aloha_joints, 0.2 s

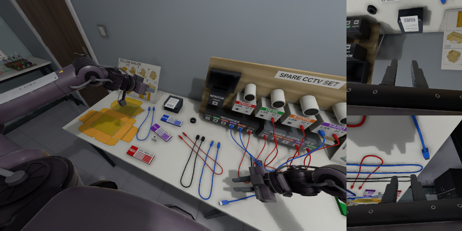R joints 46 70 -64 113 -63 18 25, 359 -161 90, -15 64 -76, -97 -23 0, 24. L joints 74 93 -65 119 -46 -6 100, 553 353 313, 76 -21 -62, 26 97 0, 25. Torso joints 747. Base. Head 24 46. Camera 128 33 659, 63 28 -72, 41 -91 0
[1.286, 1.618, -1.139, 2.074, -0.802, -0.098, 1.754, 0.23, 0.799, 1.213, -1.124, 1.976, -1.098, 0.309, 0.437, 0.21, 0.747, 0.000, 0.000, 0.000, 0.417, 0.804]

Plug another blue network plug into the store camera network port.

[1.286, 1.619, -1.139, 2.074, -0.802, -0.098, 1.754, 0.23, 0.807, 1.175, -1.166, 1.952, -1.173, 0.318, 0.288, 0.21, 0.747, 0.000, 0.000, 0.000, 0.417, 0.804]
